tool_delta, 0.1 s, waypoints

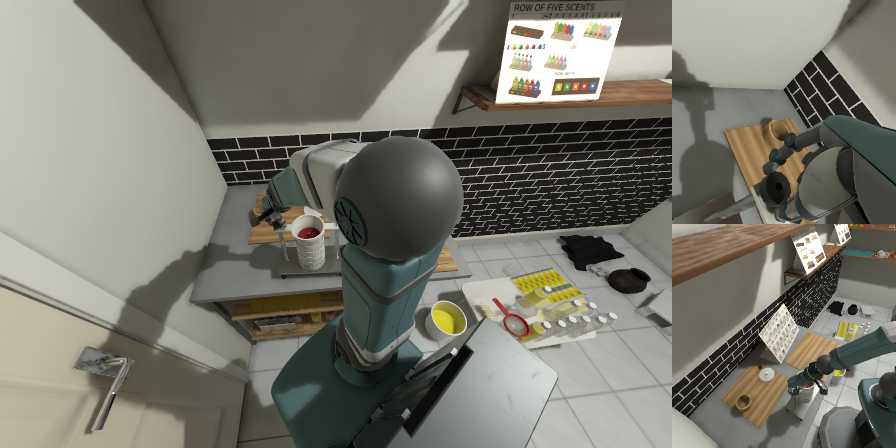R -188 532 472, 0 100 0, -55 0 84, 4, tips -2 33 124, 31 59 125, 6 45 69. Base. Head -39 49. Camera 1598, 0 75 66, 100 0 0

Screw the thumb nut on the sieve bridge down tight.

R500500499500499499496t512506499i493492497m500500499 B499500500 E502501
